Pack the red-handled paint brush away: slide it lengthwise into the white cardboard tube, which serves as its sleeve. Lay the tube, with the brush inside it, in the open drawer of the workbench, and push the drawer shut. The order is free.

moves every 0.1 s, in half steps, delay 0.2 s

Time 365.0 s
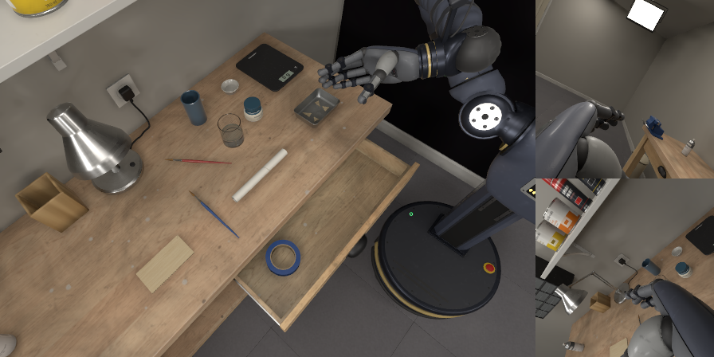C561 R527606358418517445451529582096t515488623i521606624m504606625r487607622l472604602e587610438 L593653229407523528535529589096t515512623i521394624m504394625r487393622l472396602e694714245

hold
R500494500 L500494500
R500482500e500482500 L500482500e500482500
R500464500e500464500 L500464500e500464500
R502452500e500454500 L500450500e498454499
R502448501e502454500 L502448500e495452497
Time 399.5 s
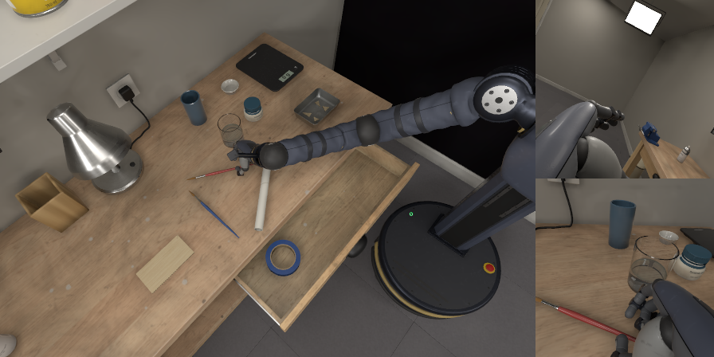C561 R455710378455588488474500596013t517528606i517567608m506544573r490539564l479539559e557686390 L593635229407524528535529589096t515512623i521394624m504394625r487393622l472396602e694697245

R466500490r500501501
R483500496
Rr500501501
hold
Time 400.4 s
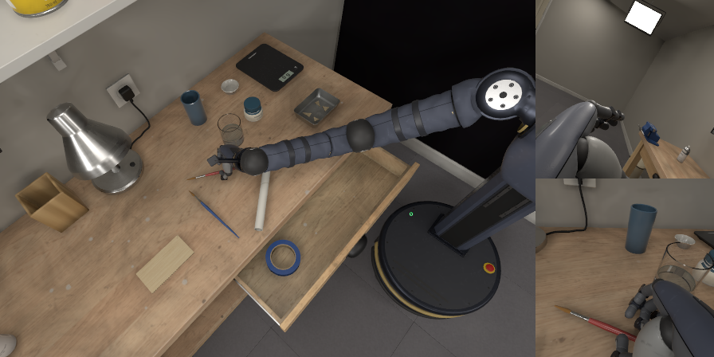C561 R447711375454588488474499596011t517528606i517566608m506544574r491540566l479539559e552681383 L593635229407524528535529589096t515512623i521394624m504394625r487393622l472396602e694697245

R502508501i500502501r500500501
R500508500i500501501
R500510500
R500510500
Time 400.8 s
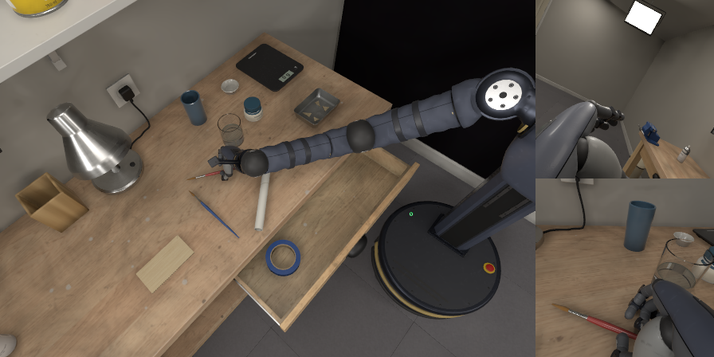C561 R447712375454588489475499597010t517529606i518565608m506543574r490540566l478539560e552681382 L593635229407524528535529589096t515512623i521394624m504394625r487393622l472396602e694697245

R502510500
R502510500
R500510500
R500510500
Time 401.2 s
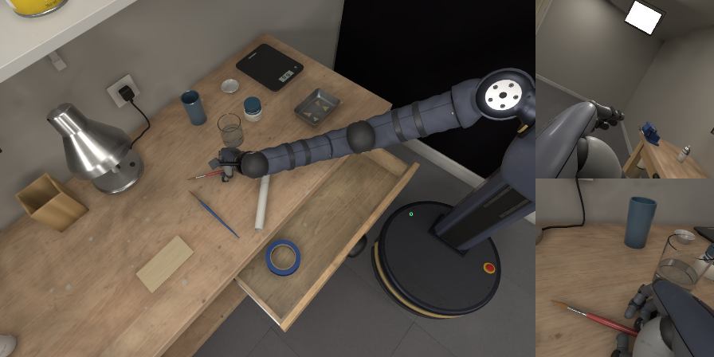C561 R447715375454588489475499597011t517529606i518565608m506544574r490540566l478539560e552682382 L593635229407524528535529589096t515512623i521394624m504394625r487393622l472396602e694697245

R500500500
hold
hold
hold
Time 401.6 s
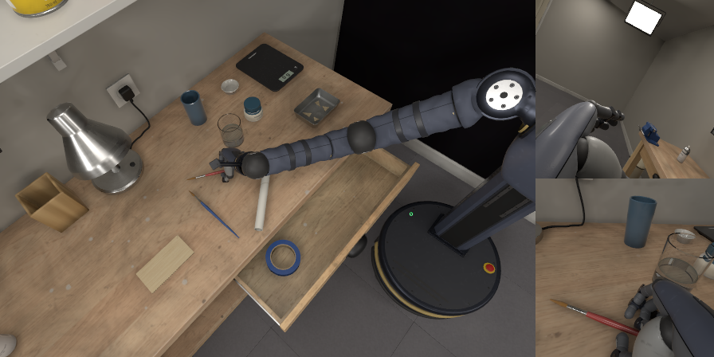C561 R447715375454588489475499597010t518529606i518565608m506544574r490540566l478539560e552682382 L593635229407523528535529589096t515512623i521394624m504394625r487393622l472396602e694697245

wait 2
Rt500505501i500495500
R500502500
Rt500504500i501495500
Ri501495500
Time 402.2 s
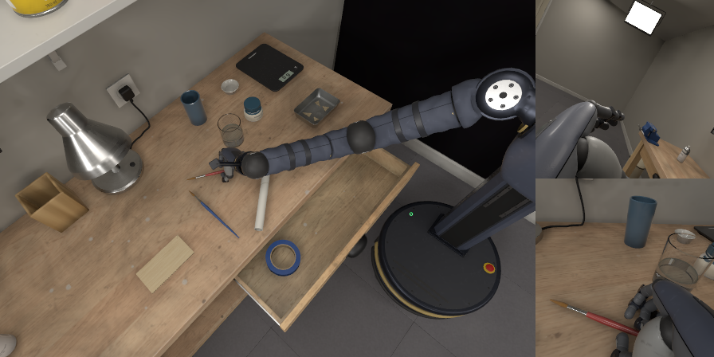C561 R447715375454588489475499597009t518530606i518564608m506544574r490540566l478539560e552682382 L593635229407524528535529589096t515512623i521394624m504394625r487393622l472396602e694697245

Ri501495500
Rt499502500i500495500
Rt499503500i500495500
Rt499503500i500495500
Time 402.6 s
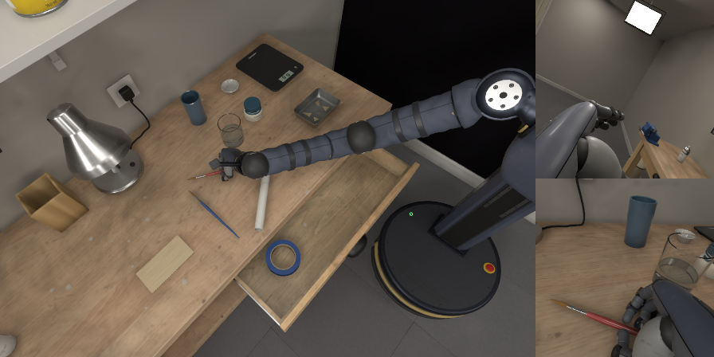C561 R447715375454588489475499597001t518534606i519557608m506544574r490540566l478539560e552682382 L593635229407523528535529589096t515512623i521394624m504394625r487393622l472396602e694697245

R500498500t500499500i500499500
R498494500t500501499i500498498m500500499l501500499
R498486500t501504497i501496496m500500497r500500497l501500497
R500480500t500503498i500497498
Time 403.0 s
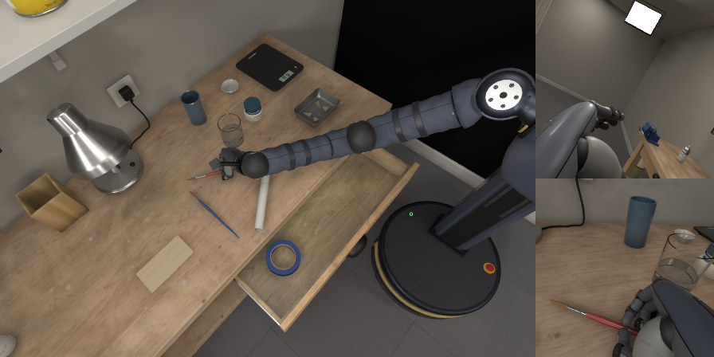C561 R447715375454588489475499597000t517535607i519554609m506544574r490540566l478539560e552682382 L593635229407523528535529589096t515512623i521394624m504394625r487393622l472396602e694697245

R502476500t500503499m500500497r500500497l500500497
R500478500m500500497r500500497l500500498
R500484500m500500497l500500498
Rm500500497r500501498l500501498
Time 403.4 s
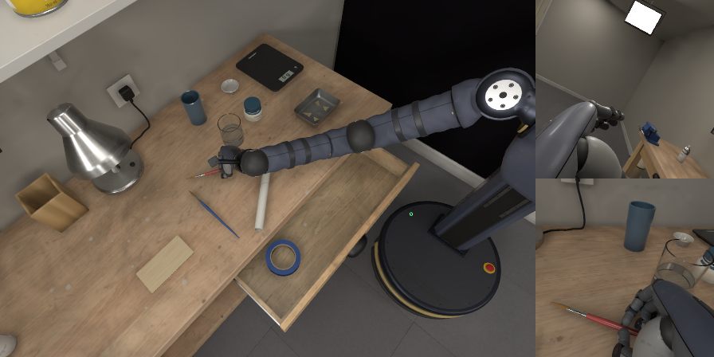C561 R447711375454588489475499597000t518535606i519554608m506544571r490540563l479540557e552681382 L593635229407524528535529589096t515512623i521394624m504394625r487393622l472396602e694697245

hold
hold
R512488505500494500500
R528478513500486500500
